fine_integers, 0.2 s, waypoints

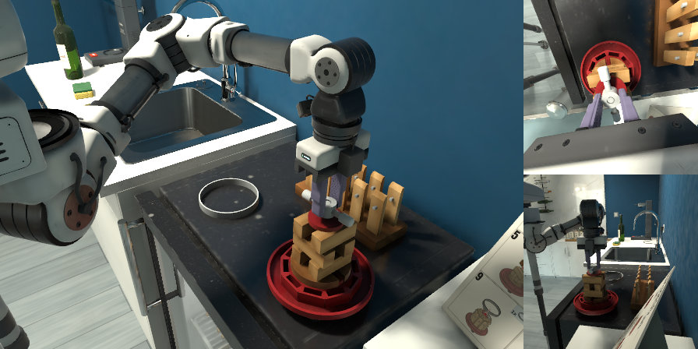R 590 -202 189, 0 0 -100, 100 -6 0, 29. Base. Camera 175 -510 568, 56 63 -54, 75 -67 0
59016,-20174,18875,-22848,-21496,-29,2937,0,0,0

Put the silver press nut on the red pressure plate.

58991,-20191,18803,-22850,-21499,-37,1802,-9,23,1
